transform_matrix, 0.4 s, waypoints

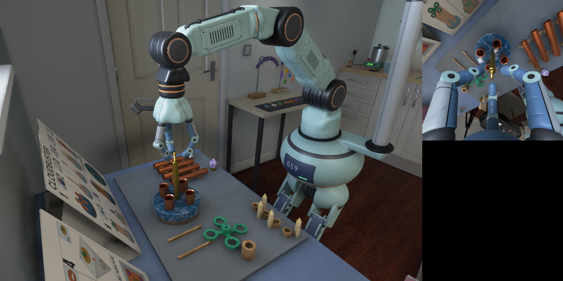R 618 -9 197, 1 1 -100, -94 -33 -2, 34, tips 0 -25 146, 22 12 147, -21 13 147. Base. Camera 896 515 509, -54 -72 -43, -80 60 1
matrix: 0.329 -0.944 0.013 0.618 -0.944 -0.329 0.011 -0.009 -0.006 -0.016 -1.000 0.197; gripper: 0.034; thumb: 0.000 -0.025 0.146; index: 0.022 0.012 0.147; middle: -0.021 0.013 0.147
base: 0.000 0.000 0.000

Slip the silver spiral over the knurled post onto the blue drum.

matrix: 0.617 -0.765 0.184 0.581 -0.786 -0.588 0.191 -0.051 -0.039 -0.263 -0.964 0.237; gripper: 0.038; thumb: 0.000 -0.027 0.146; index: 0.024 0.014 0.147; middle: -0.023 0.014 0.147
